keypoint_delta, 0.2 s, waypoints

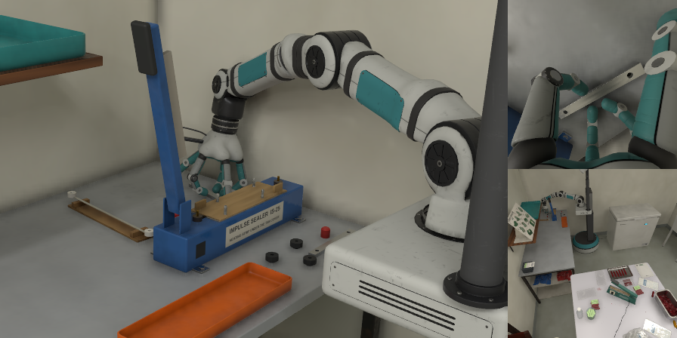R -61 693 1780, -14 99 -10, 78 17 61, 30, tips 0 -23 133, 112 -36 130, 13 19 133, -13 18 133, -108 -35 133. Base. Camera 1498, 2 33 94, 100 -5 0

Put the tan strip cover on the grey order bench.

R500499500504501503497500497t500501500i501500499m500499499r500499500l496498496 B500500500
